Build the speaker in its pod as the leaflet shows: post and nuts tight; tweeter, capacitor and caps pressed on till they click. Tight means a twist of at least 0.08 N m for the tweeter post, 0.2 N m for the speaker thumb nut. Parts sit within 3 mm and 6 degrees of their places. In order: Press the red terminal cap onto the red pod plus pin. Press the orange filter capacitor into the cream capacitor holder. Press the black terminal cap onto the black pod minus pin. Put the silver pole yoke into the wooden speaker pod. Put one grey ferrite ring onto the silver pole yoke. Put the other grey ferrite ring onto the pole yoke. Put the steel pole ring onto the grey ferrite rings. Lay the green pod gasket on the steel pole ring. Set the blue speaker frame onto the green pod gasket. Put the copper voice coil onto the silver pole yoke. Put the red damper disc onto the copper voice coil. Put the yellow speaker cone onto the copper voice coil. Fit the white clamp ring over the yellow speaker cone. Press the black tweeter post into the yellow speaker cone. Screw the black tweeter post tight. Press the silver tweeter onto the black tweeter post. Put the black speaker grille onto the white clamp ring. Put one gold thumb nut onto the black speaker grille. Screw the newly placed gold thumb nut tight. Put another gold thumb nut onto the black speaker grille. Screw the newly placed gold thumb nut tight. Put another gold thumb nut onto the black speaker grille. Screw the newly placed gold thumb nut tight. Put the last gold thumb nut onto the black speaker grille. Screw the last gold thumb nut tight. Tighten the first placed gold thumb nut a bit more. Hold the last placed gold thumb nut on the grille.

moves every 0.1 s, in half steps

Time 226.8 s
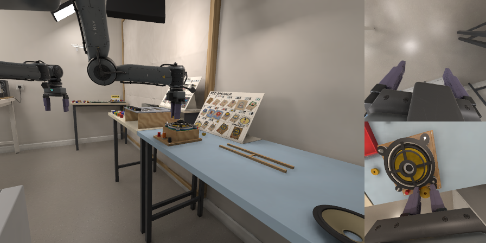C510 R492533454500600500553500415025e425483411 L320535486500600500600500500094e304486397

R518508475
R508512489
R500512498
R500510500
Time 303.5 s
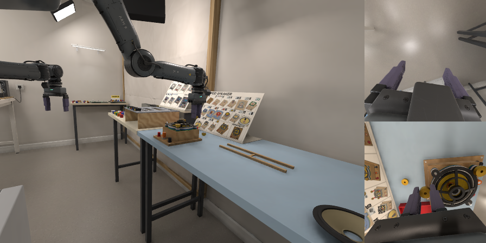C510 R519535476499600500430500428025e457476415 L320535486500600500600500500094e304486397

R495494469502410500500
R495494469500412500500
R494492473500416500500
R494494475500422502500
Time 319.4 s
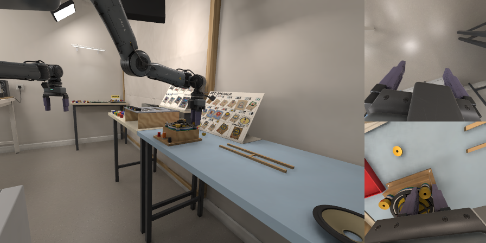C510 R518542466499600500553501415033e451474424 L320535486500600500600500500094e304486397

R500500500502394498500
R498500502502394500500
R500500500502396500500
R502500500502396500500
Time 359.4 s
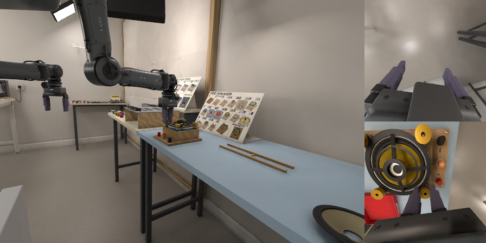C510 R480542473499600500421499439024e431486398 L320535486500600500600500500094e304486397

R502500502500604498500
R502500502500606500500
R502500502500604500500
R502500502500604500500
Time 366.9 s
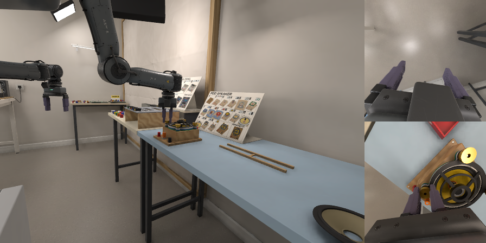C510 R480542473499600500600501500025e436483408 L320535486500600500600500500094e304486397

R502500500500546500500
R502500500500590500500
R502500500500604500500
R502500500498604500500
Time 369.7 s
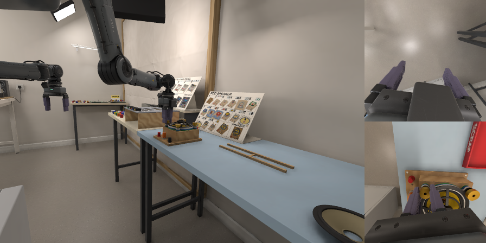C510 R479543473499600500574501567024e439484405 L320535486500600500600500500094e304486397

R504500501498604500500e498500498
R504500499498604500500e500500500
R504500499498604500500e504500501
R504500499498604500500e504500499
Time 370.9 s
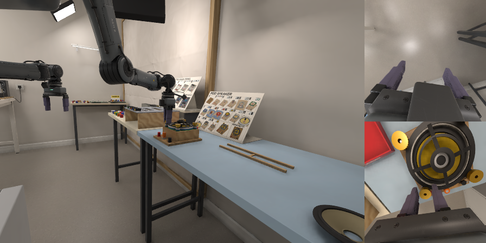C510 R480543473499600500539500408033e439483406 L320535486500600500600500500094e304486397

hold
hold
hold
hold
R500500500500454500500
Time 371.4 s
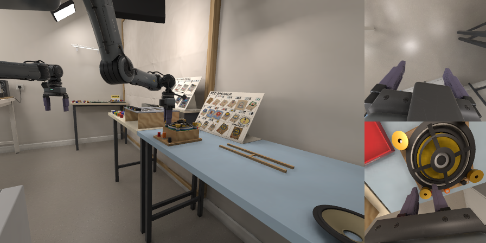C510 R480543473499600499540500408033e440483406 L320535486500600500600500500094e304486397

R500500500502408500500
R498500498502396500500
R498500500500396500500
R502500500502396500500
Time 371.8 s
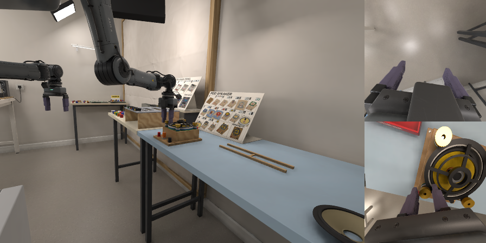C510 R480543473500600499592500461033e437484402 L320535486500600500600500500094e304486397

R502500500502396500500
R498500500500396500500
R500500500502396500500
R500500500502396500500
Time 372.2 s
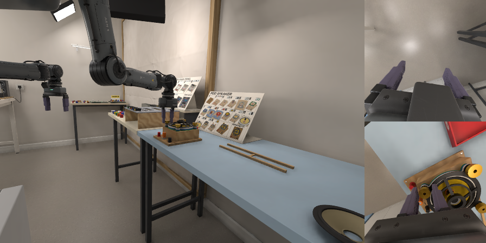C510 R480543473500600500592500540033e434485399 L320535486500600500600500500094e304486397

R498500500500396500500
R500500500500396500500
R502500500502396502500
R500500500502396502500
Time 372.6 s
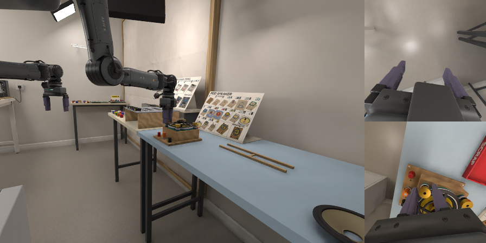C510 R480543473500600500534500594033e432486397 L320535486500600500600500500094e304486397

R498500502500396500500
R500500500500396500500
R502498500502396500500
R500500502502398500500
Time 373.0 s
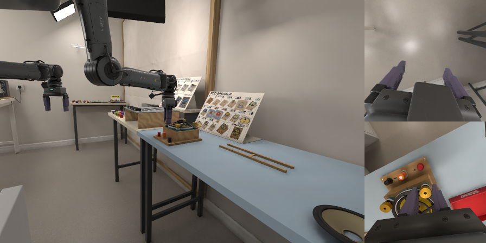C510 R480543473500600500464500593033e431486397 L320535486500600500600500500094e304486397

R500500500500398500500
R500500500500396500500
R500500500500396500500
R500500500500396502500e505496521
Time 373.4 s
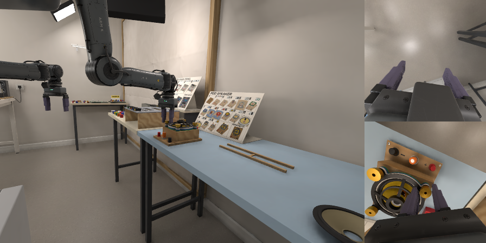C510 R480543473500600500404500529033e431485399 L320535486500600500600500500094e304486397

R500500500500396502500
R500500500500396500500
R500500500500396500500
R500500500500396500500
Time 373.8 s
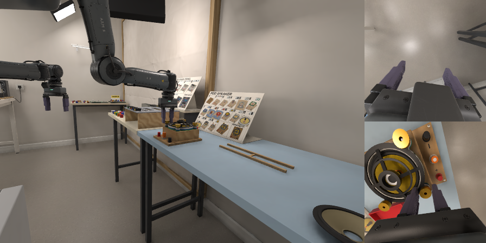C510 R480543473500600500413500450033e433485403 L320535486500600500600500500094e304486397

R500500500500396500500
R500500500500396502500
R500500500500396502500e506496515
R500498500502396500500e499500504
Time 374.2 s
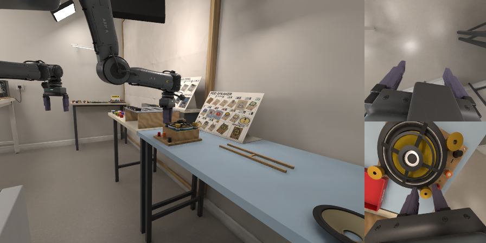C510 R480543473500600500477500403033e435484407 L320535486500600500600500500094e304486397

R500500498500396500500e500502500
R500502500500396500500e500500500
R500500502500396500500e500500500
R500500500500396500500e498500500
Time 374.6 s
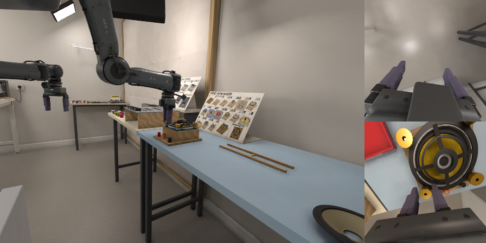C510 R480543473500600500555500416033e435484407 L320535486500600500600500500094e304486397

R500500500502396500500e500500500
R500500500502394500500e502498500
R500500500500400500467e503498505
R500500500500430500500
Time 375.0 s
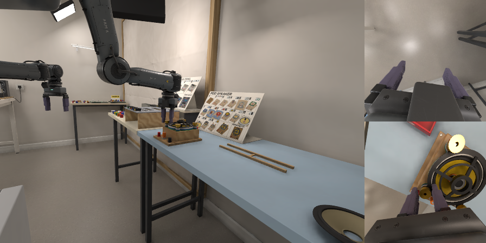C510 R480543473500600500598500481033e436484407 L320535486500600500600500500094e304486397

R500500500500462500500
R502500500500482500500
hold
hold
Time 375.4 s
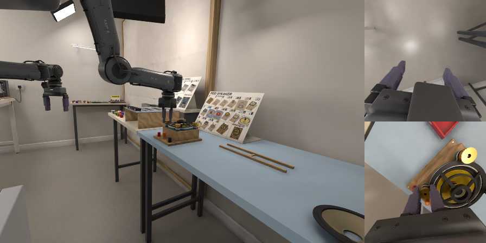C510 R480543473500600500600500499024e436483408 L320535486500600500600500500094e304486397

hold
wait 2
R502500500500546500500
R502500500500592500500
R502500500500606500500
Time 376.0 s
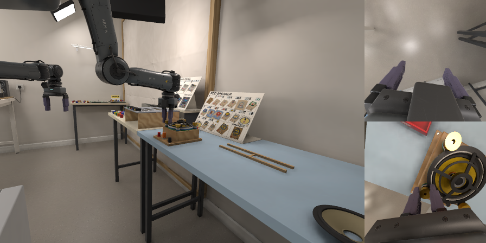C510 R480543473500600500590500456024e435484406 L320535486500600500600500500094e304486397

R502500500500600500500
R500500500500574500500
R500500500500548500500
R500500500500536500500
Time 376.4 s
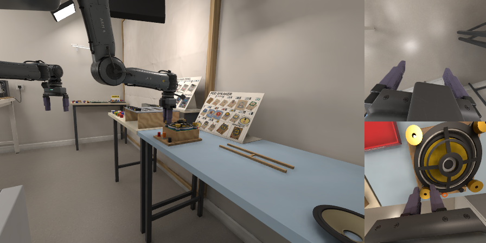C510 R480543473500600500556500417024e433485403 L320535486500600500600500500094e304486397

R500500500500534500500
R500500500500534500500
R500500500500540500500
R500500500498564500500
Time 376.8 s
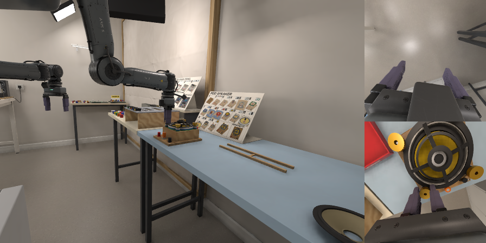C510 R480543473500600500533500406024e432485402 L320535486500600500600500500094e304486397

R500500500498586500500
R500500500500572500500
R500500502500548500500
R500500502500536500500
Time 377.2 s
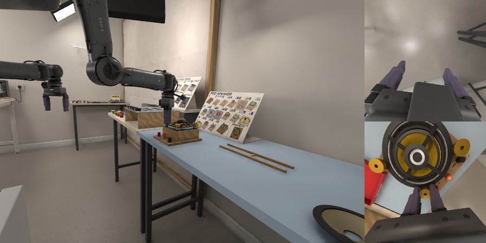C510 R480543473500600500478500402024e431485400 L320535486500600500600500500094e304486397

R500500502500534500500
R500500502500534500500
R500500502500538500500
R500500502500564500500
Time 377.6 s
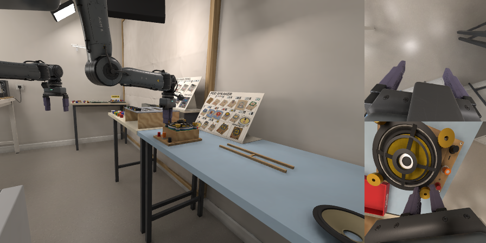C510 R480543473500600500449500414024e431486399 L320535486500600500600500500094e304486397

R500500502500586500500
R502500502500572500500
R502500502500548500500
R502500502500536500500
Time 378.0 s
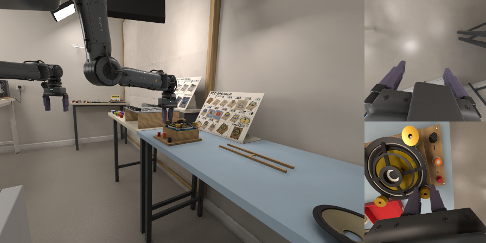C510 R480543473500600500414500449024e431486397 L320535486500600500600500500094e304486397

R502500502500534500500
R502500502500534500500
R502500502500540500500
R502500502500566500500
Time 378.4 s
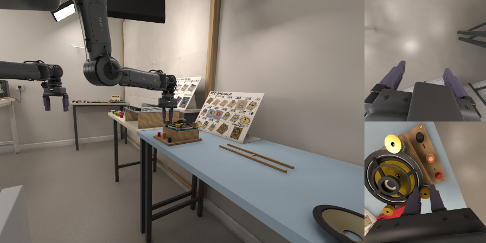C510 R480543473500600500404500472024e431486397 L320535486500600500600500500094e304486397

R502500502500586500500
R502500502500572500500
R504500503500548500500
R504500503500536500500
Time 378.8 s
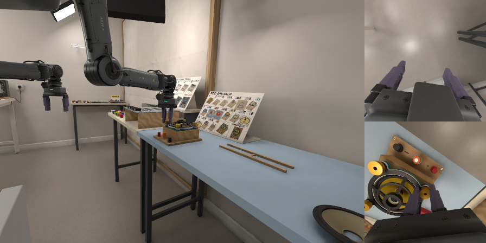C510 R479543473500600500404500527024e432486397 L320535486500600500600500500094e304486397

R504500503500536500500
R504500503500536500500
R504500503500534500500
R504500503500534500500
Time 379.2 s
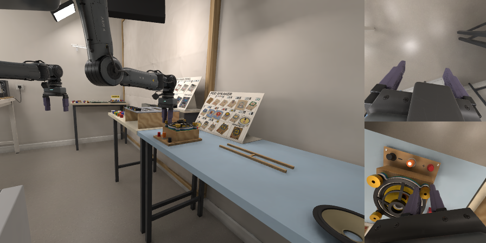C510 R479543473499600500414500551024e432486397 L320535486500600500600500500094e304486397

R504500503500536500500
R504500503500536500500
R504500503500534498500
R502500500500488500500
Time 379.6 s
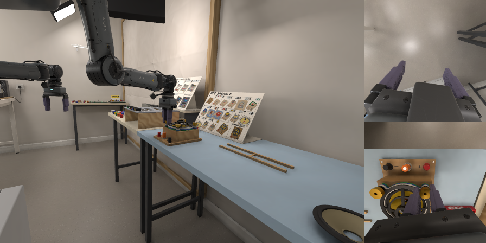C510 R479543473499600499428500569024e433486397 L320535486500600500600500500094e304486397

hold
hold
hold
hold
R502500500500542500500
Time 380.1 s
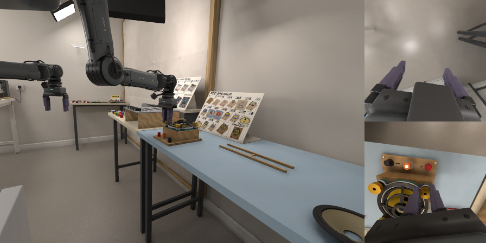C510 R479543473499600499421500562024e433486397 L320535486500600500600500500094e304486397

R502500500500586500500
R502500500500600500500
R502500500498596500500
R500500500500464500500
